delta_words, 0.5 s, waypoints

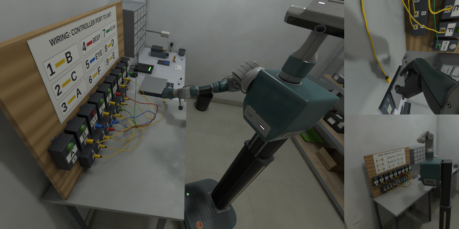R 58 722 1034, -8 69 72, -100 -3 -8, 16, tips 15 25 124, 15 69 125, 6 44 74, -10 40 66, -22 40 59. Base. Camera 1562, 10 65 76, 99 -15 0

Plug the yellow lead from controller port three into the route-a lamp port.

R left 4 down 44 away 16 tipaway 1 cw 2 tipright 1t500500501i500500500m500500500r500500500l500500500 B500500500
